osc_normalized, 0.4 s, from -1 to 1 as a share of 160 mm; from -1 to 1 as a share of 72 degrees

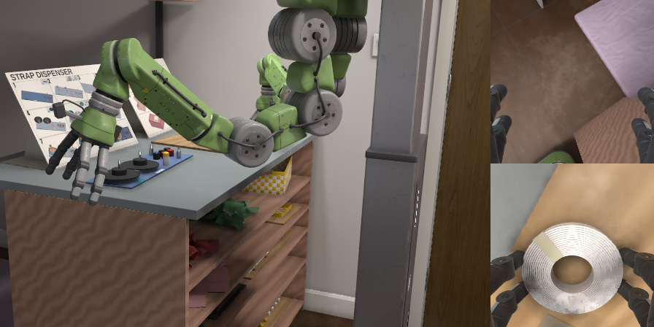R 422 -623 23, 0 0 -100, 87 49 0, 91, tips 18 -54 147, 18 54 147, -18 53 147, -18 -54 146. L 425 540 133, 30 30 -91, 82 -57 8, 126, tips 18 74 147, 18 -74 147, -18 -74 147, -18 74 147. Base. Camera -258 1430 449, 34 -91 -24, -93 -36 3

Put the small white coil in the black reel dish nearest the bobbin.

[0.002, 0.008, 0.028, 0.000, 0.001, 0.004, -0.17, 0.002, 0.049, 0.002, 0.000, -0.121, -0.006, 0.000, -0.111, -0.007, 0.000, 0.149, -0.006, 0.000, 0.000, 0.000, 0.000, 0.000, 0.000, -1.00, 0.000, 0.000, 0.000, 0.000, 0.000, 0.000, 0.000, 0.000, 0.000, 0.000, 0.000, 0.000, 0.000, 0.000, 0.000]
